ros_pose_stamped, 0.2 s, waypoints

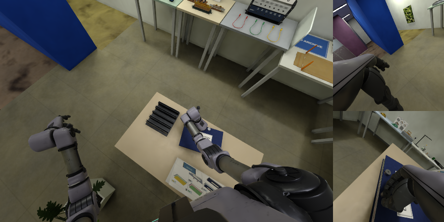R 317 -367 828, 0 0 -100, -83 -56 0, 19, tips 14 27 124, 22 62 125, 5 59 125, -12 43 56, -28 40 51. L 575 432 1112, 14 -6 -99, -92 -39 -11, 96, tips 15 12 123, 26 -105 124, 5 -106 125, -16 -106 122, -40 -102 103. Base. Camera 212 -21 1766, 34 -13 -93, -37 -93 0
right_pose: {position: {x: 0.3169, y: -0.3668, z: 0.8283}, orientation: {x: 0.883, y: -0.470, z: 0.000, w: 0.000}}
right_gripper: {position: 0.0189}
right_thumb: {thumb_x: 0.0143, thumb_y: 0.0268, thumb_z: 0.1243}
right_index: {index_x: 0.0218, index_y: 0.0624, index_z: 0.1255}
right_middle: {middle_x: 0.0050, middle_y: 0.0591, middle_z: 0.1251}
right_ring: {ring_x: -0.0118, ring_y: 0.0429, ring_z: 0.0561}
right_little: {little_x: -0.0278, little_y: 0.0403, little_z: 0.0509}
left_pose: {position: {x: 0.5749, y: 0.4322, z: 1.1118}, orientation: {x: -0.830, y: 0.553, z: -0.074, w: 0.014}}
left_gripper: {position: 0.0960}
left_thumb: {thumb_x: 0.0150, thumb_y: 0.0120, thumb_z: 0.1231}
left_index: {index_x: 0.0259, index_y: -0.1055, index_z: 0.1244}
left_middle: {middle_x: 0.0050, middle_y: -0.1062, middle_z: 0.1253}
left_ring: {ring_x: -0.0161, ring_y: -0.1063, ring_z: 0.1217}
left_little: {little_x: -0.0397, little_y: -0.1020, little_z: 0.1032}
base: {forward: 0.0000, left: 0.0000, turn_left: 0.000}

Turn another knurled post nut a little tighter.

right_pose: {position: {x: 0.3182, y: -0.3683, z: 0.8335}, orientation: {x: 0.886, y: -0.464, z: 0.003, w: 0.000}}
right_gripper: {position: 0.0279}
right_thumb: {thumb_x: 0.0156, thumb_y: 0.0213, thumb_z: 0.1245}
right_index: {index_x: 0.0229, index_y: 0.0692, index_z: 0.1255}
right_middle: {middle_x: 0.0050, middle_y: 0.0673, middle_z: 0.1250}
right_ring: {ring_x: -0.0118, ring_y: 0.0419, ring_z: 0.0581}
right_little: {little_x: -0.0278, little_y: 0.0393, little_z: 0.0529}
left_pose: {position: {x: 0.5754, y: 0.4317, z: 1.1119}, orientation: {x: -0.830, y: 0.553, z: -0.075, w: 0.014}}
left_thumb: {thumb_x: 0.0150, thumb_y: 0.0119, thumb_z: 0.1231}
left_index: {index_x: 0.0259, index_y: -0.1054, index_z: 0.1244}
base: {forward: 0.0002, left: 0.0001, turn_left: 0.000}
